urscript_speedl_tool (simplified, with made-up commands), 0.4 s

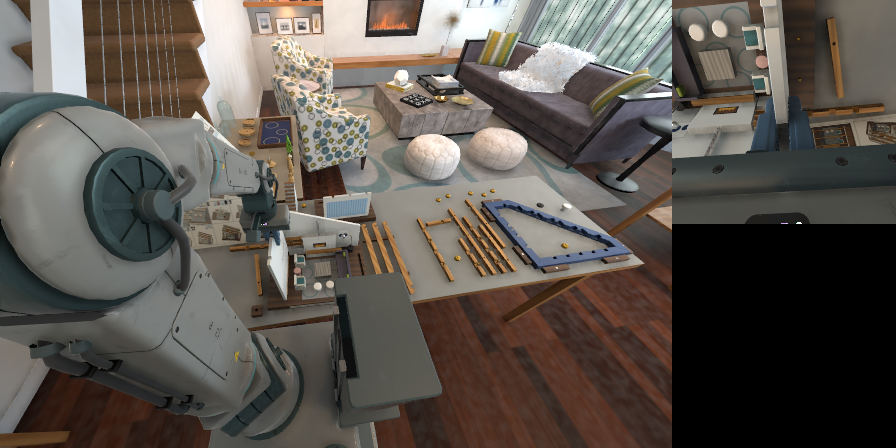R -173 501 378, -1 100 5, -99 0 -11, 8. Base. Head -97 49. Camera 741, 0 75 66, 100 0 0

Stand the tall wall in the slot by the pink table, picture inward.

speedl(in_tool([-0.016, -0.005, 0.011, 0.00, 0.08, 0.00]), a=5)
rq_move(255)
set_base([0.000, 0.000, 0.000])
set_head([0.00, 0.00])
